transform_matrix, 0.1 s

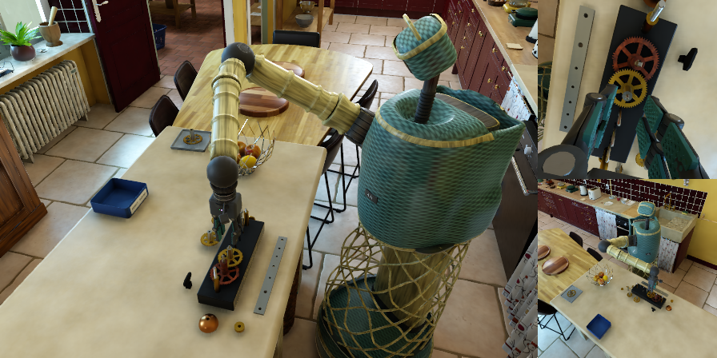R 695 -70 176, 1 1 -100, 73 -68 0, 37. Base. Camera 990 737 1037, -38 -70 -61, -88 48 0
matrix: 0.682 0.731 0.006 0.695 0.731 -0.682 0.006 -0.070 0.009 0.000 -1.000 0.176; gripper: 0.037
base: 0.000 0.000 0.000

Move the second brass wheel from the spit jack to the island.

matrix: 0.682 0.731 0.006 0.695 0.731 -0.682 0.006 -0.070 0.008 0.000 -1.000 0.169
